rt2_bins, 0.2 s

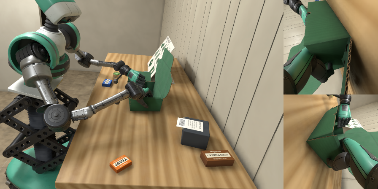R 589 -114 39, 54 19 -82, -10 98 17, 17, tips 15 39 122, 21 72 125, 4 71 125, -12 69 121, -28 71 109. L 595 126 47, 89 7 -44, -13 99 -10, 0, tips 15 -38 106, 19 -51 108, 6 -45 63, -10 -43 56, -22 -42 51. Base. Camera 489 -1100 589, 6 90 -44, 100 -2 9

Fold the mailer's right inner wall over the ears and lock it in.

0 128 127 130 134 129 129 248 127 128 129 128 128 128 128 128 128 128 128 128 128 128 128 128 128 128 128 128 128 255 128 128 128 128 128 128 128 128 128 128 128 128 128 128 128 128 128 128
